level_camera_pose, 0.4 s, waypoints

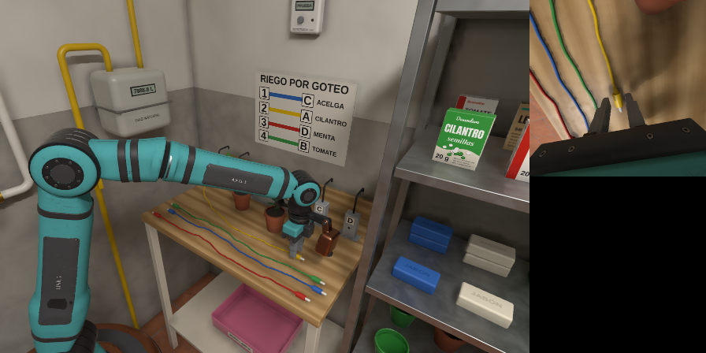R 111 625 706, 0 100 0, 59 0 81, 26. Camera 654, 1 46 89, 100 -2 0
R528656427500600500559500581026

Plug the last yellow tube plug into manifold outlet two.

R527660427500600500560500580026
